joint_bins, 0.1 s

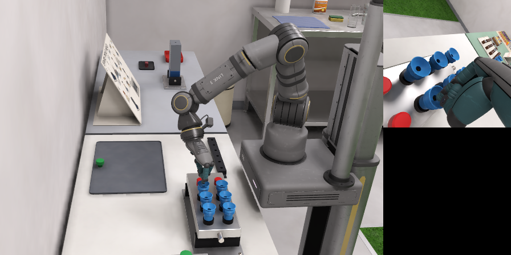R joints -65 24 -56 119 -119 -72 46, 350 185 135, 0 0 -100, -33 94 0, 0, tips 17 37 67, 15 39 104, 5 37 63. Torso joints 547. Base. Camera 546 1198 812, -14 -88 -45, -99 13 5

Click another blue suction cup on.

129 129 129 128 129 128 127 0 128 128 128 128 128 128 128 128 128 128 128 128 128
